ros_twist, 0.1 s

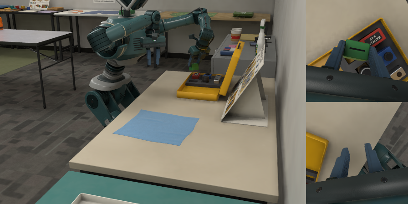R 307 -224 204, 3 -3 -100, -68 -73 0, 30. L 371 142 121, -42 30 -86, 57 82 0, 45. Base. Camera 1059 -1657 598, -44 83 -35, 89 46 -1

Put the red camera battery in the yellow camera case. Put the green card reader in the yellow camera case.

right_twist: {linear: {x: 0.025, y: -0.082, z: -0.089}, angular: {x: 0.04, y: 0.05, z: -0.66}}
right_gripper: {position: 0.030}
left_twist: {linear: {x: 0.002, y: -0.065, z: -0.013}, angular: {x: -0.01, y: 0.09, z: -0.73}}
left_gripper: {position: 0.035}
cmd_vel: {linear: {x: 0.000, y: 0.000}, angular: {z: 0.00}}
